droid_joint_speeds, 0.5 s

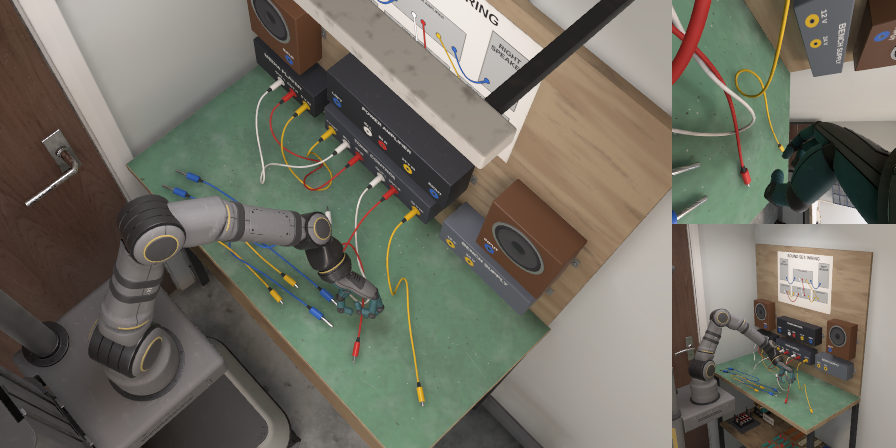R joints -22 27 -37 113 131 -45 -112, 413 -217 82, -44 -34 -83, 58 -81 3, 10, tips 15 23 90, 15 55 92, 5 36 62. Torso joints 539. Base. Camera 86 -510 1593, 26 28 -92, 73 -68 0

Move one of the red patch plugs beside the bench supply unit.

[0.09, 0.17, 0.01, 0.05, -0.07, 0.20, 0.12, 0.88, 0.000, 0.000, 0.000, 0.000, 0.000, 0.000, 0.000, 0.000, 0.000, 0.000, 0.000, 0.000, 0.000]
